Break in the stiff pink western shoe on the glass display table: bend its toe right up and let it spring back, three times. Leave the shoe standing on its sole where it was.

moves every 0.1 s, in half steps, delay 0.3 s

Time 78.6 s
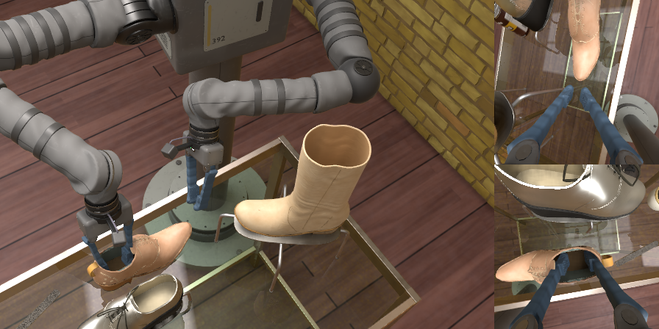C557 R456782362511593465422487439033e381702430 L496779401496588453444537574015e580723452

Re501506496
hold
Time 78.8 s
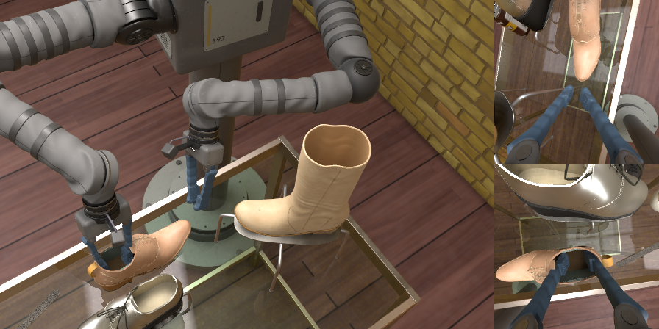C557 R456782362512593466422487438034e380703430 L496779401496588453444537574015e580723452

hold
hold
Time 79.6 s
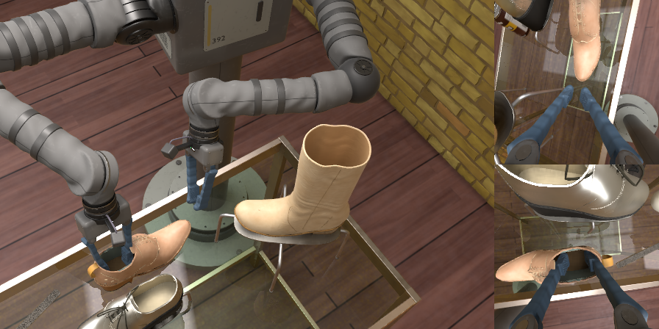C557 R456782362512593466422487438034e381703430 L496780401496588453444537574015e579723452

L508550492e498490498
L508552490e500492500
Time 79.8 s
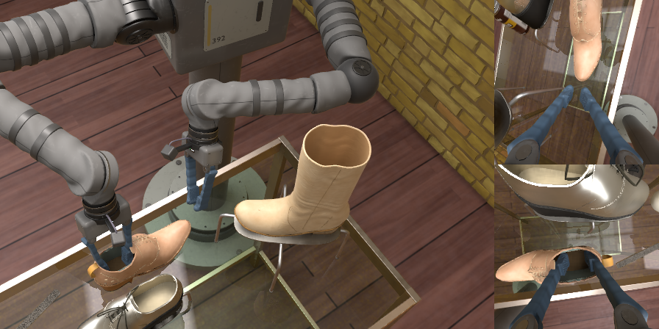C557 R456782362512593466422487438034e381703430 L496782401497588452442537572015e579722451

R497526505 L506550490e498496498
L504544491e496500499
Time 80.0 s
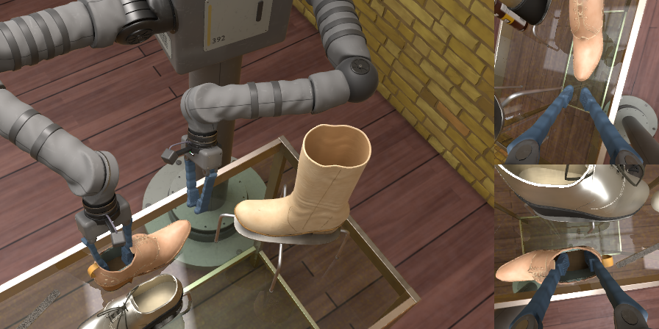C557 R456782362512593466422487438034e381702430 L496785400498588452441537572015e578722451

L502538491
L498530490
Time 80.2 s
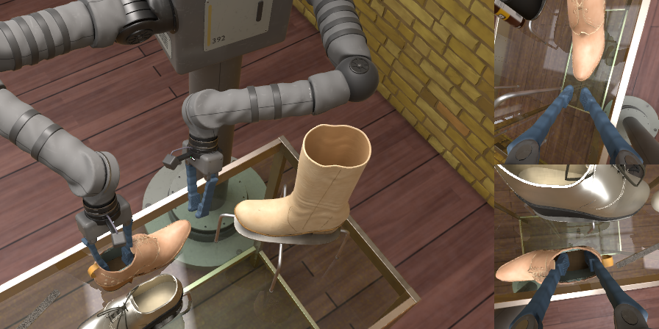C557 R456782362511593466423487438034e381702429 L497789399498588452441537572015e578721451

L494520491
L492512492
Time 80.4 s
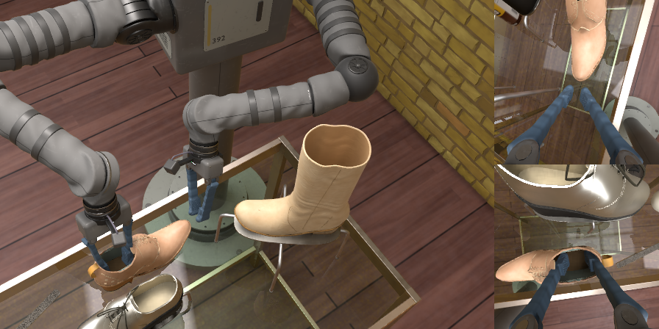C557 R456782362511593466423487438034e381702429 L497793399498588452441537572015e578721451

L485506487
L477500480
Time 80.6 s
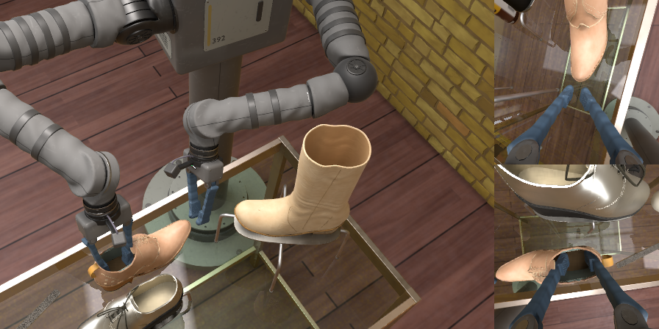C557 R456782362511593466423487438034e381702429 L497794398498588453441537572015e577722451

L472482477
L472460475498500502500
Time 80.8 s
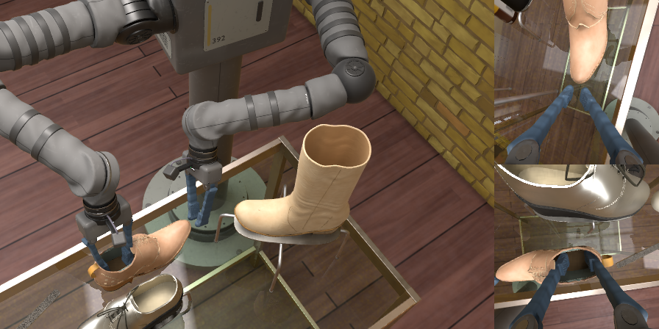C557 R456782362511593466423487438034e381702429 L496795397498588453441537572015e576723451

L465438471496504509500
L450426460492508520500
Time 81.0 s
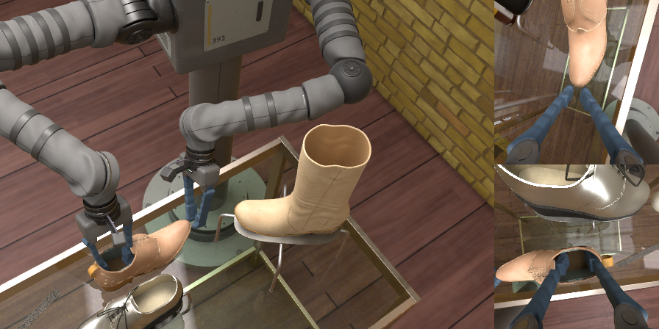C557 R456782362511593466423487438034e381702429 L494795396498588453441537572015e574723451

L437428446488510529500
L425436439485512536500
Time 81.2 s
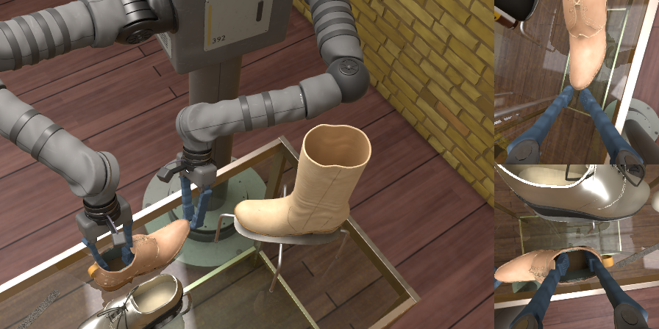C557 R456782362511594467423487438034e382702429 L493791395497588453441537572015e573721450

L417450432484512538500
R499526506 L415466431486512538500
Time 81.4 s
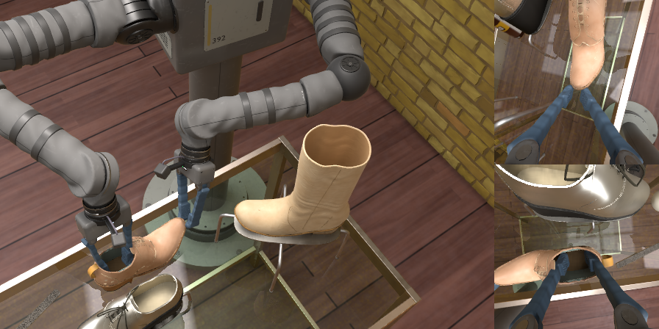C557 R456782361511594467422488438034e381702429 L489785392491587451440535572015e574720450

L420480436487510534500
L430490444490508527500
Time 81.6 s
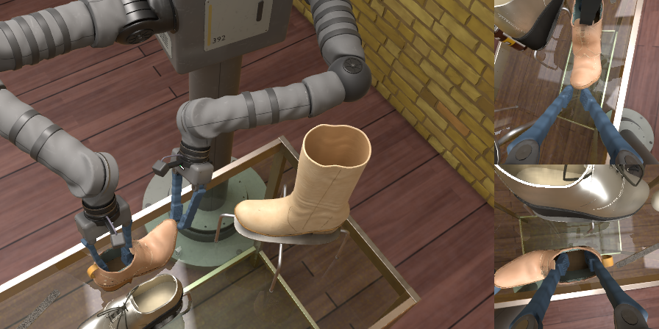C557 R456782361512594467422488438034e381702429 L484780387481583448439532573015e574722451

L448496460
hold
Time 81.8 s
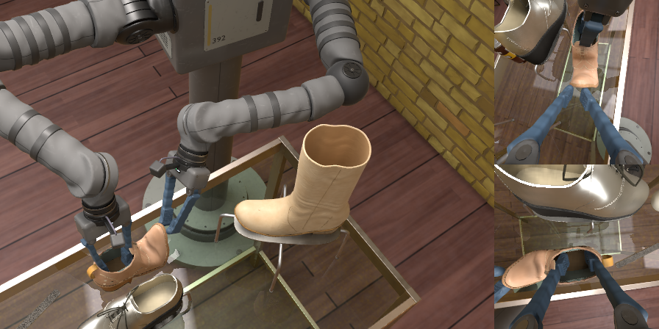C557 R456782361512594467422488438034e381702429 L478778383472580446439528574014e573726451

L478498484
hold
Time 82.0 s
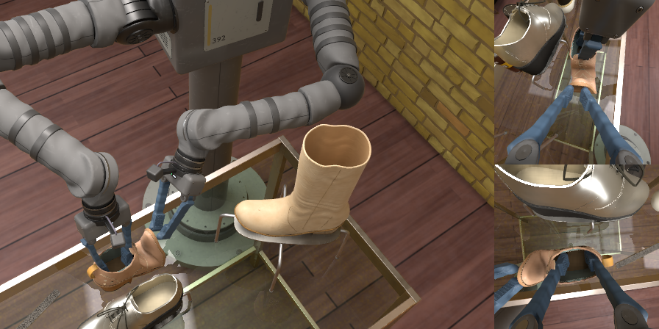C557 R456782361511594467423487438034e381702429 L475778379467577446439526575014e571729451

L486498491497500503500
hold
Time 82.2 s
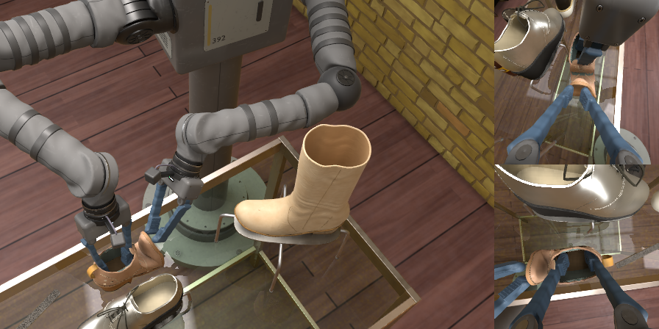C557 R456782361512594467423487438034e381702429 L474778379466576445439526575014e571730451

hold
hold
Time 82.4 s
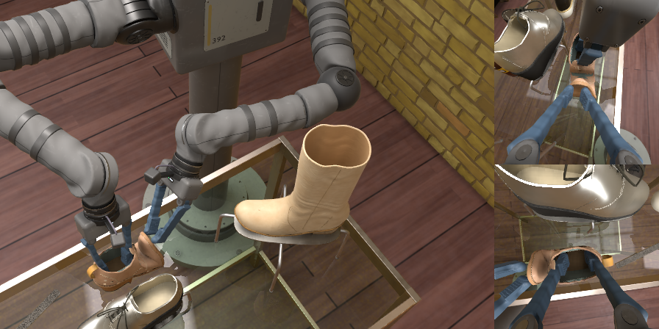C557 R456782361512594467423487438034e381702429 L473778378465576445439526575015e571730451

L490494494
L504474507498500500500
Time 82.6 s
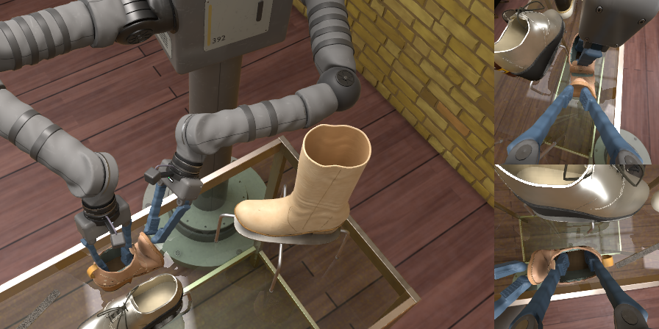C557 R456782361512594467423487438034e381702429 L473778378465576445439526575015e571730451

L522456524500498498500
L544452543502496491500
L566466557506494482500
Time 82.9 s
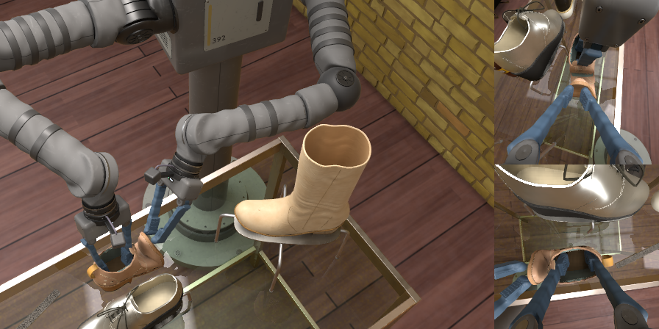C557 R456782361512594467423487438034e381702429 L473778378465576445439526575015e571730451

L588506564510490471500e546448506
L596542573513488466500
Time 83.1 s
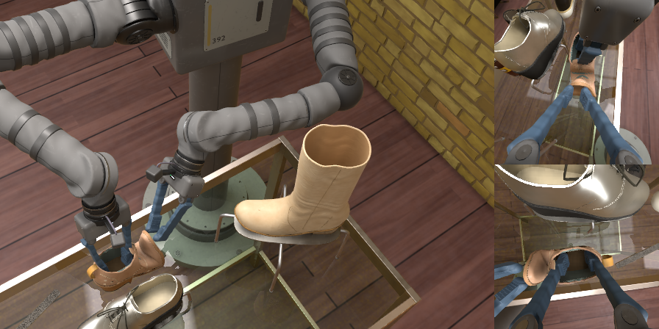C557 R456782361512594467423488438034e381702429 L475775381466576445439526575015e575727451

L590570572513486464500
L581594562515486464500
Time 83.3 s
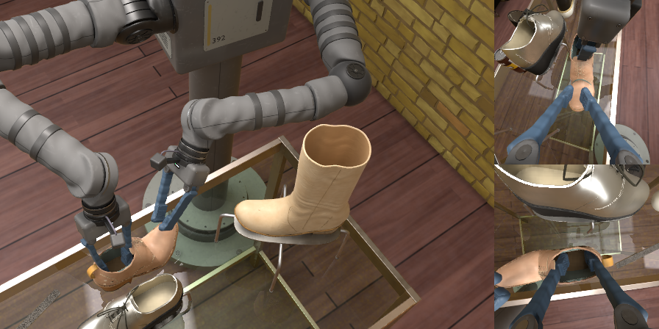C557 R456782361511594467423487438034e382701429 L480772385470579446439528574015e578722451

L561602546512488469500
L541598530509492475500
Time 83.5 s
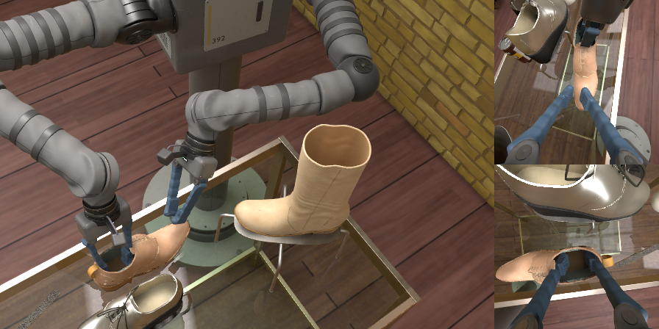C557 R456782361511594467423487438034e382701429 L488775391479582447440531573015e581720452

L517578513507494484500
L500554500
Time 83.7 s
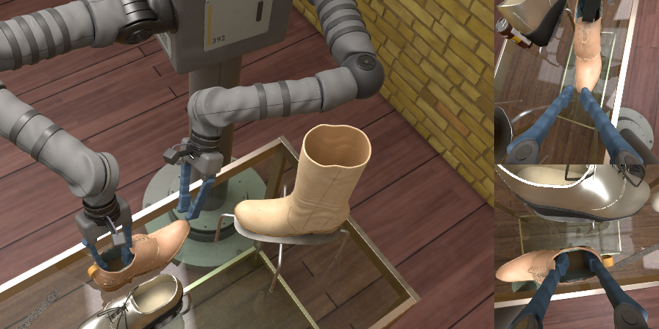C557 R456782361511594467423487438034e382701429 L494782396489586450440534572015e581719452

L485532487
L475512479
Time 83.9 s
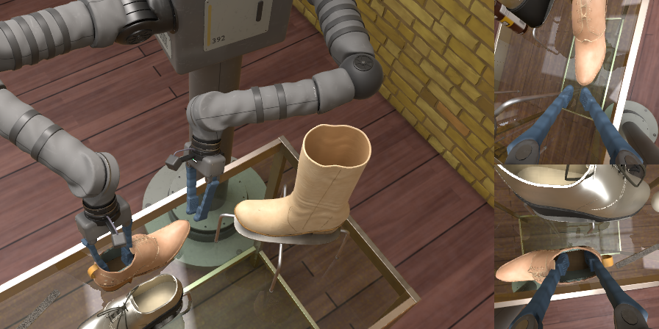C557 R456782361511594467423487438034e382701429 L497790398495587451441537572015e579721451

L472486475
L470462476
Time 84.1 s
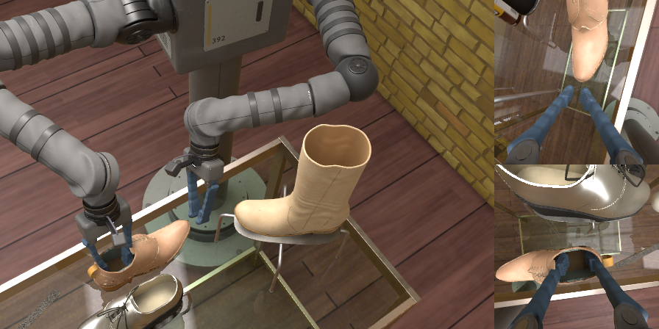C557 R456782361511594467423487438034e382701429 L497794398498588452441537571015e577722451

L465440471496504509500
L454426461492508520500
